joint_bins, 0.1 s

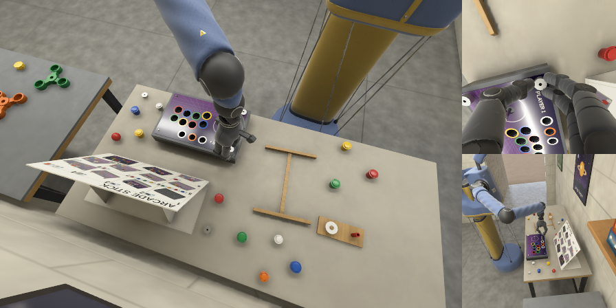R joints 85 51 -104 109 -75 -8 159, 682 -318 84, -1 0 -100, 98 -21 -1, 15, tips 0 -20 176, 15 18 178, -15 17 178. Torso joints 821. Base. Camera 971 -183 765, -36 -17 -92, -40 92 -1

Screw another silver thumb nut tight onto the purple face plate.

136 128 121 130 130 132 96 34 128 127 128 128 129 128 128 129 128 121 128 128 128
